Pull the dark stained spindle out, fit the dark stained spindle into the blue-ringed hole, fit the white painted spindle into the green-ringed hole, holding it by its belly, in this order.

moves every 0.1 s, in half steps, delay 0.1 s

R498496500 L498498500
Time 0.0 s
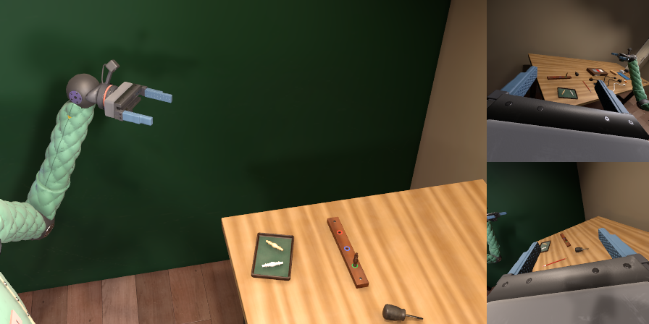C539 R575718394511507599599504489110e482798305 L445710564595507470470492405110e335817574

hold
L502498498
R498498498 L510500497498500502500
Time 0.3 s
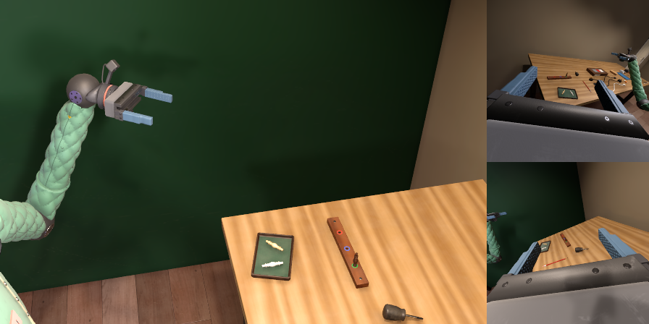C539 R575718394511507599599504489110e482797305 L445710564595507470470492405110e335817575

L520504497496502503500e520500501
L528508496495502505500e528502500
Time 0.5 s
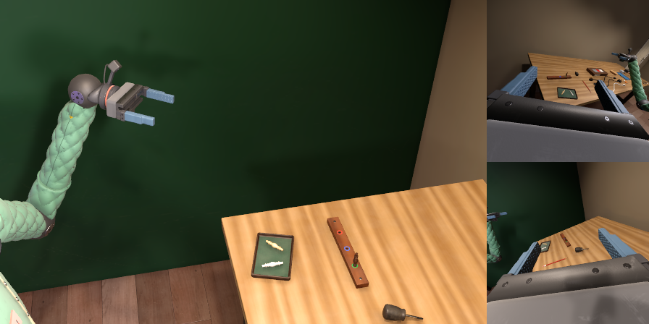C539 R575718394511507599599504489110e482797305 L446710564595508470470491405110e335817575

L538510494493502505500e535500501
L545512491491504507500e537496505
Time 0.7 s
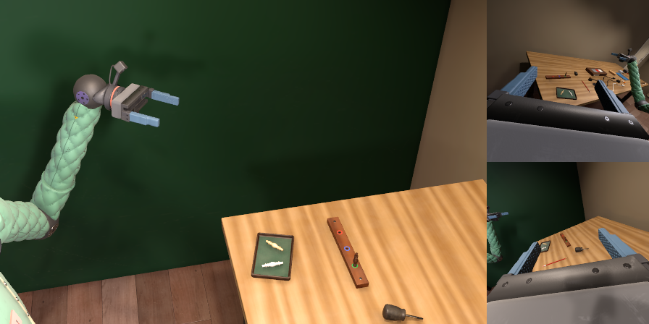C539 R575718394511507599599504489110e482797305 L450712563595509469470489405110e338817575

L551514488491504509500e543496506
L560518485492504511500e549494505
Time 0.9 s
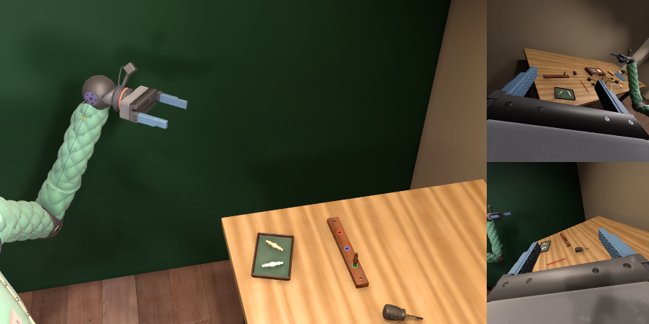C539 R575718394511507599599504489110e482797305 L454713563594510467469486406110e342817575

L570520481490504512500e555492504
L577522474490504514500e559490505
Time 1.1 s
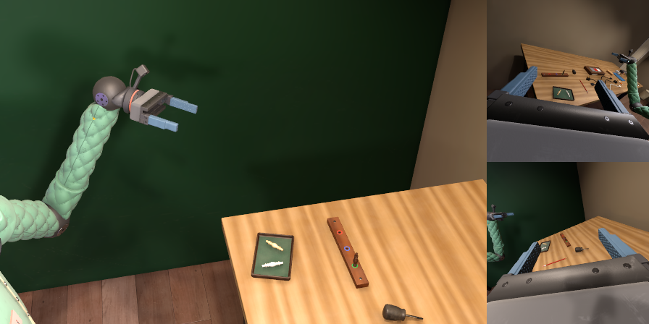C539 R575718394511507599599504489110e482797305 L463715561593513465468480407110e346816576

L580524470490504516500e563488505
L585526463491504518500e570484506
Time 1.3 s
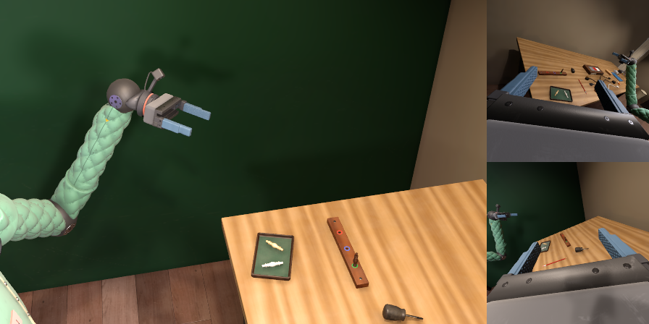C539 R575718394511507599599504489110e482797305 L471718558591517463468475409110e352815576

L589530458491504520500
L594532452493504519500
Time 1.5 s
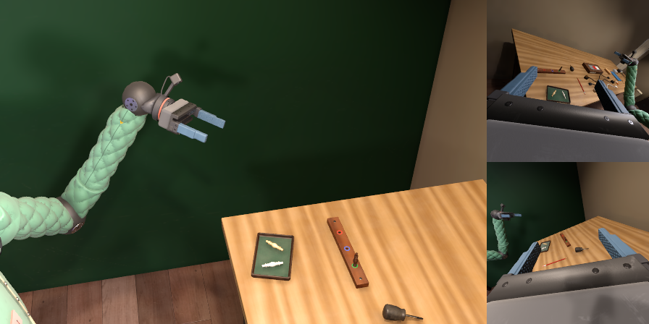C539 R575718394511507599599504489110e482797305 L481721554589521461468469410110e359814577

L597534443495502521500
L598538439497502523500e579472502
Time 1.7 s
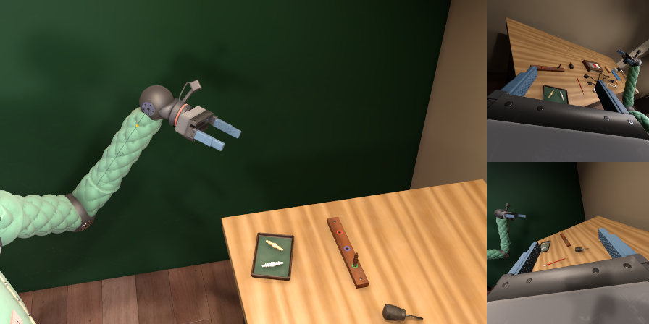C539 R575718394511507599599504489110e482797305 L491725549587527459469465412110e367811578

L597540433497502523500e577466503
L595542431500500524500e577464503
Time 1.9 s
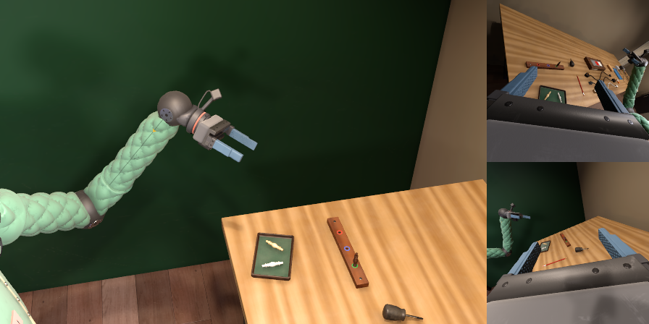C539 R575718394511507599599504489110e481797305 L502730542584534458471462412110e375808578

L589544430504498524500e579462500
L586548426506498523500e579458498
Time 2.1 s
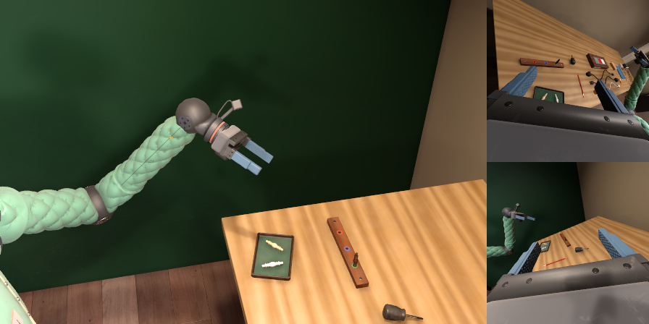C539 R575718394511507599599504489110e481797305 L509733536582539458474459412110e382805579

L580548429508496523500e575456499
L577550432509496523500e575452499
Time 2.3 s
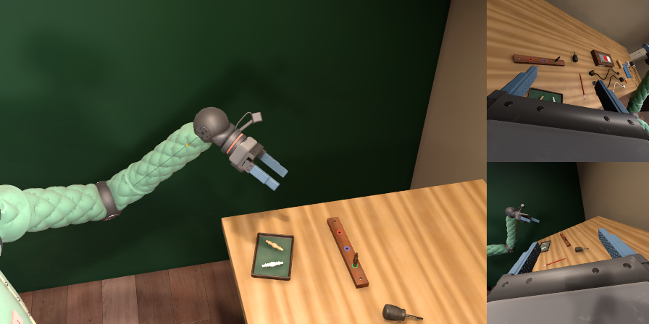C539 R575718394511507599599504489110e481797304 L519738529578547459478459411110e390800579

L571552437511494521500e570450498
L564552442513492518500e566450496
